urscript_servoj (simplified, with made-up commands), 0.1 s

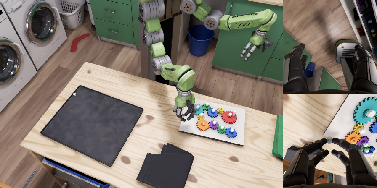R joints 12 8 36 87 111 158 23, 553 -304 112, 24 -7 -97, 24 97 -1, 13, tips 18 -15 147, 18 14 146, -18 11 146, -18 -10 146. L joints 26 -34 89 63 71 -161 136, 397 350 97, 0 0 -100, 0 -100 0, 126, tips 18 74 147, 18 -74 147, -18 -74 147, -18 74 147. Torso joints 641. Base. Camera 1037 -808 1148, -55 30 -78, 52 85 -4
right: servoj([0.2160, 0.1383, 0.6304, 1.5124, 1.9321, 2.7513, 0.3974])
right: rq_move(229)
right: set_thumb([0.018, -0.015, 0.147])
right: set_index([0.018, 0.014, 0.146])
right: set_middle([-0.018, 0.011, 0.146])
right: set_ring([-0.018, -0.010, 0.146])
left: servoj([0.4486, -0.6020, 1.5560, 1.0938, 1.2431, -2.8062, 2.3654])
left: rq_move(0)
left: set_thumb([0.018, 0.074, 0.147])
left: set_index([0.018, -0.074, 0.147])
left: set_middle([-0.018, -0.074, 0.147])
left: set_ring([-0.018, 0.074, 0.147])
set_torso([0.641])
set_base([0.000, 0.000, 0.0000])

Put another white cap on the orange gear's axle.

right: servoj([0.1407, 0.2315, 0.5403, 1.4940, 2.0025, 2.6817, 0.4534])
right: rq_move(255)
right: set_thumb([0.018, -0.013, 0.146])
right: set_index([0.018, 0.011, 0.146])
right: set_ring([-0.018, -0.011, 0.146])
left: servoj([0.4492, -0.6022, 1.5565, 1.0931, 1.2439, -2.8063, 2.3652])
set_base([0.000, 0.000, 0.0002])
